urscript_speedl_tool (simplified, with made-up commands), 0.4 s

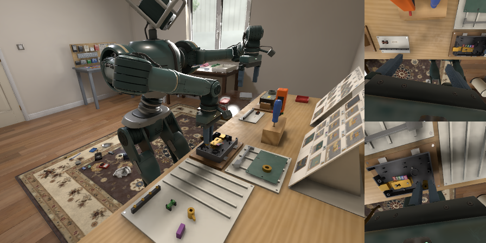R 90 378 644, -1 100 0, -61 0 -79, 16. L 307 209 883, -1 100 1, -77 0 -64, 110. Base. Camera 454, -1 42 91, 100 3 0

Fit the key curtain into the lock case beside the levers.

right: speedl(in_tool([-0.049, -0.155, 0.017, 0.00, 0.00, 0.00]), a=5)
right: rq_move(255)
left: speedl(in_tool([0.000, 0.000, 0.000, 0.00, 0.00, 0.00]), a=5)
left: rq_move(0)
set_base([0.000, 0.000, 0.000])
